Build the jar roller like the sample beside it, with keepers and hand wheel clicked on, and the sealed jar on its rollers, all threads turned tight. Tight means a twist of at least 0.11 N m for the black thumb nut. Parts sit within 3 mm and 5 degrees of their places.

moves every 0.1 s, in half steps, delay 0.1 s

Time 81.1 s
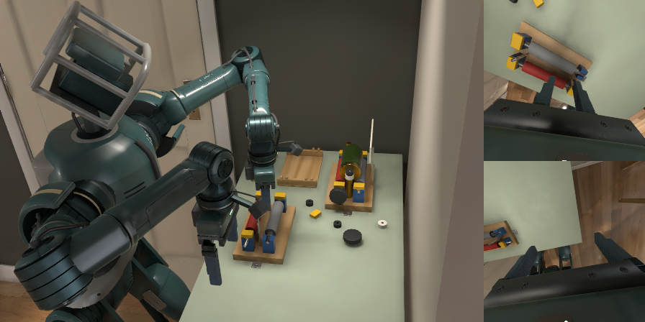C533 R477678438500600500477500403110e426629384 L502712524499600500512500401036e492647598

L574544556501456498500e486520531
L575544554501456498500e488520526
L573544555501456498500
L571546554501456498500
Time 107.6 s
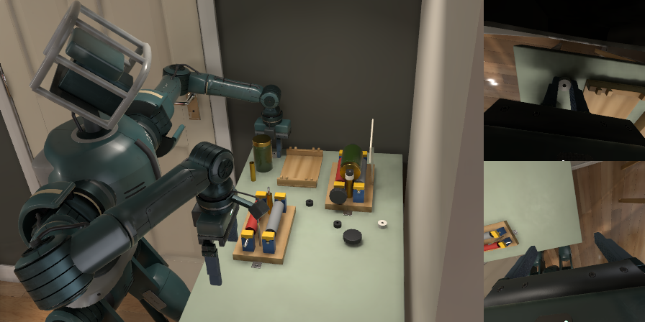C533 R477679438500600500477500403110e426629384 L507742631500600501595500468022e434670637

L500464500
L500434500
L501408498
L499396488499504502500
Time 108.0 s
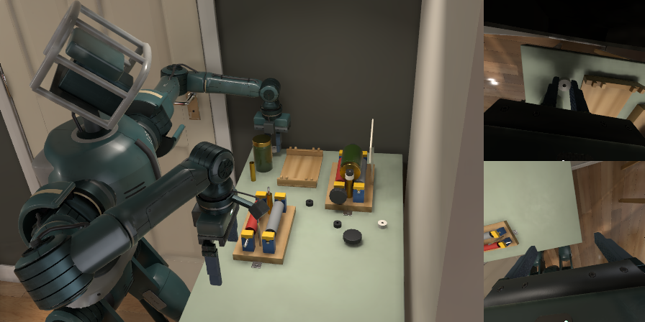C533 R477679438500600500477500403110e426629384 L507734631501600501595500468021e432670637

L497398476499510502500e510504499
L496410452500520500500
L495426429500530500500
L492454409499538502500
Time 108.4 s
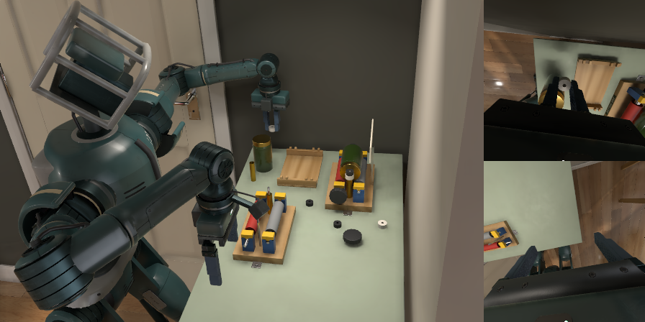C533 R477679438500600500477500403110e426629384 L507712625501600500592499461021e433671637

L491478398499544502500
L492494393499546502500
L491500391500546500500
L491502391498546499500
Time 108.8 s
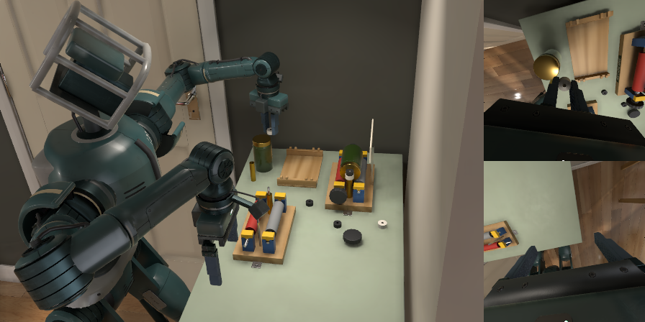C533 R477679438500600500477500403110e426629384 L505706604500600501575500434021e440667637

L491504391497546501500
L491504391497546501500
L493504391500546500500
L493502391500546500500e578464465
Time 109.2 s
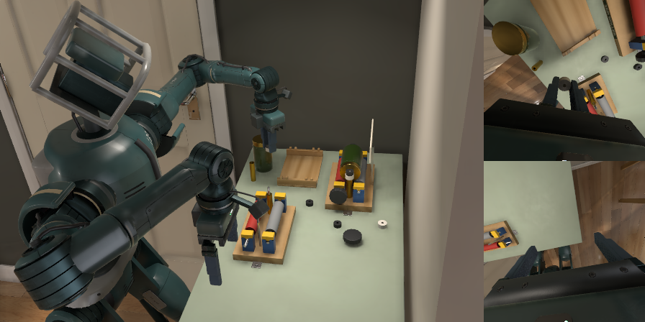C533 R477679438500600500477500403110e426629384 L503706580500600500548500412021e452662634

L492504393497546501500e578458456
L492510400497542501500
L493516412500538500500
L495522438500526500500
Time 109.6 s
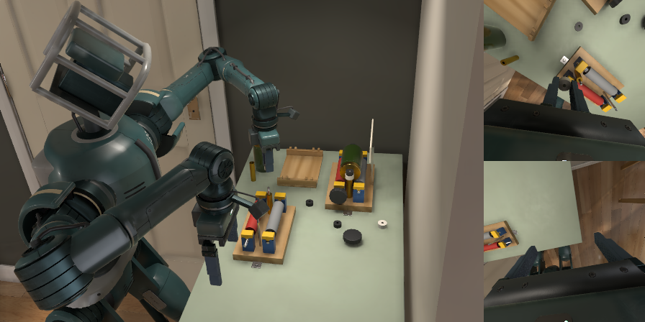C533 R477679438500600500477500403110e426629384 L501708557500600500516500401021e469654624

L497524467498514499500
L499518488
hold
hold
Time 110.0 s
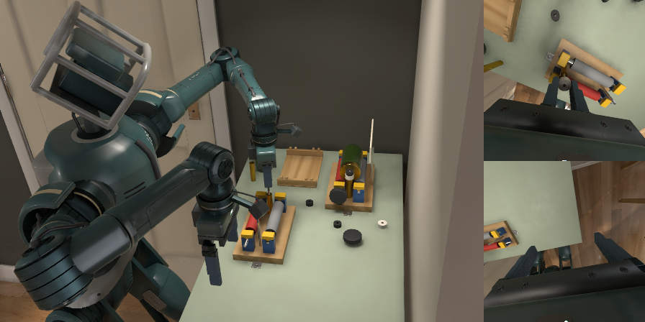C533 R477678438500600500477500403110e426629384 L500712548500600500502500400021e476653619

hold
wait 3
L501506503
L501512503
L499514502
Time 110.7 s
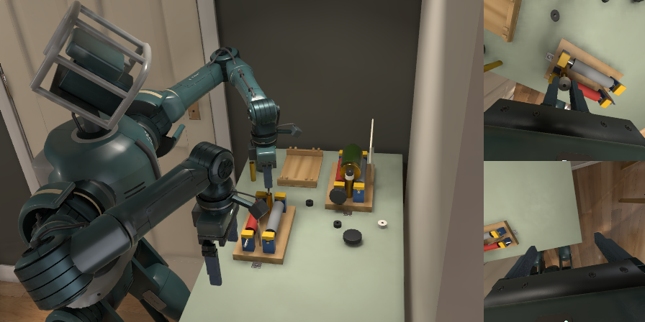C533 R477679438500600500477500403110e426629384 L500713548501600500503500400021e476653619

L500510500
L500510500
L500510500
L500510500
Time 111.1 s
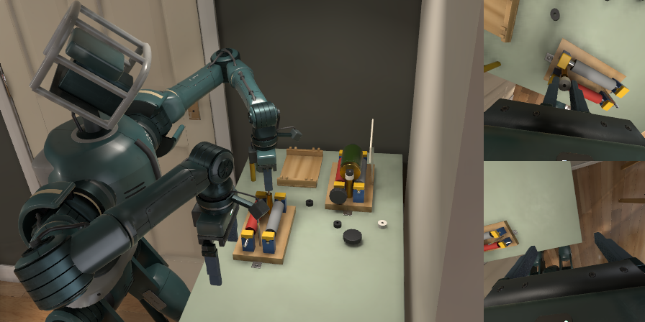C533 R477678438500600500477500403110e426629384 L500715548501600500503500400022e476654619

L500506500
hold
hold
hold
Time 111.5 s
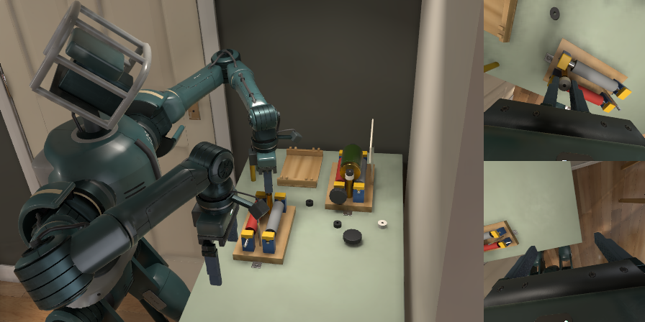C533 R477679438500600500477500403110e426629384 L500717548501600500503500400022e476655619

L500506500
L502510501
L500508500
L501504498
hold
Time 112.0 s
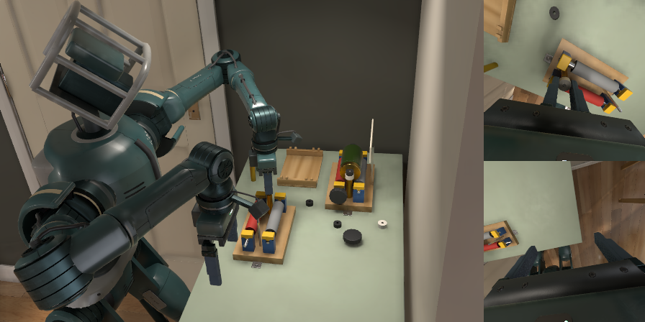C533 R477678438500600500477500403110e426629384 L500718548501600500503500400021e477655619

hold
L500510500
L500516500
L499520502
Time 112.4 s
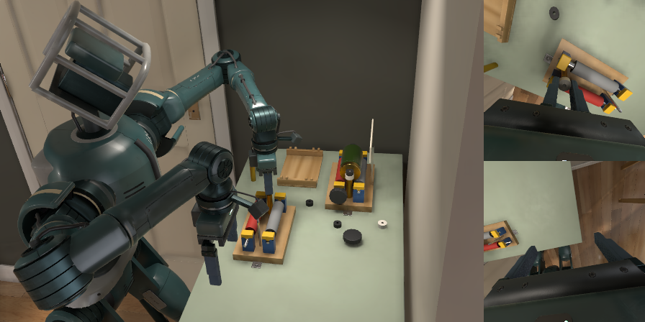C533 R477678438500600500477500403110e426629384 L501718548501600500503500400021e477655619

L499524502
hold
hold
L499514502
L499504502
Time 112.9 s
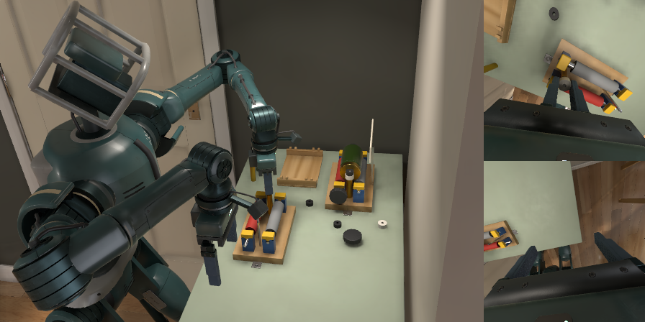C533 R477679438500600500477500403110e426629384 L501718548501600500502500400021e477655619

hold
hold
L497504501
hold
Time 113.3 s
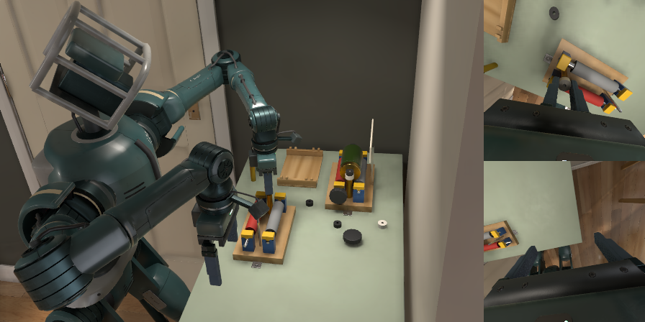C533 R477678438500600500477500403110e425629384 L500718548501600500503500400021e477655619

L497504501
L497502501
hold
hold
L499506502
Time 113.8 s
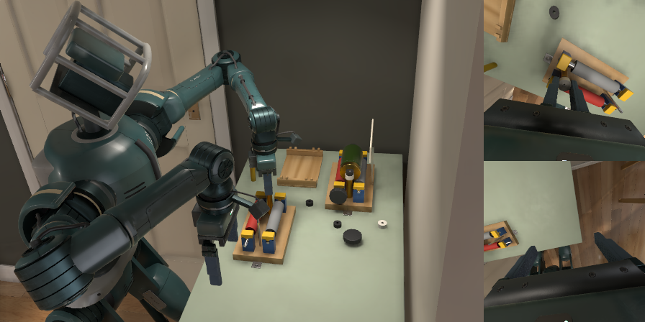C533 R477678438500600500477500403110e426629384 L500718548501600500503500400021e476655619

L502512501
L502512501
L500508500
L500506500
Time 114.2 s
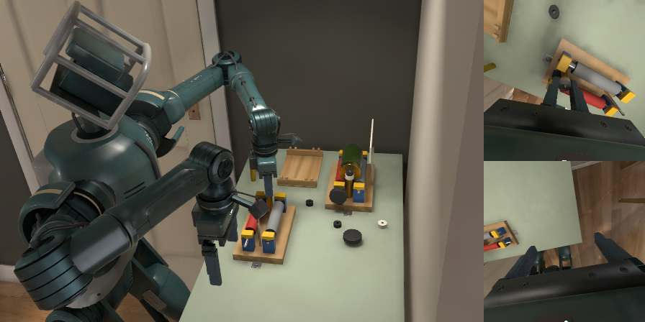C533 R477678438500600500477500403110e426629384 L500720548501600500503500400021e477656619

hold
L500500500
hold
L500500500500500500512
hold
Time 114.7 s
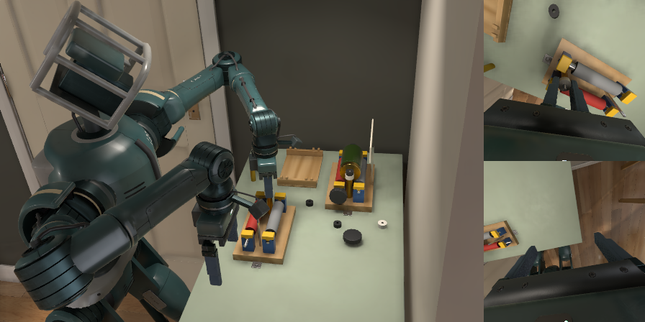C533 R477679438500600500477500403110e426629384 L500721548501600500503500400022e477656619

hold
hold
L500498500
L502486501
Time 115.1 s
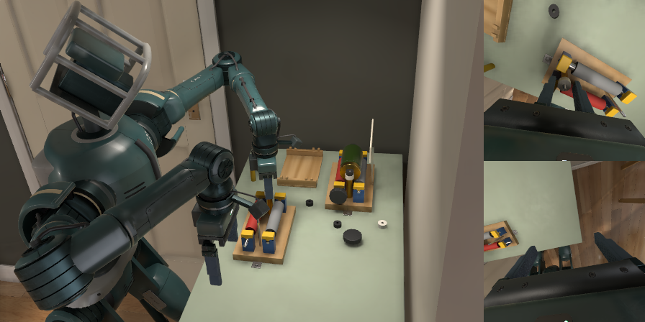C533 R477678438500600500477500403110e426629384 L500721548501600500503500400033e477656619

L505470503e496482500
L526460512500496500500e494482503
L549462522500490500504
L568494530500486500500
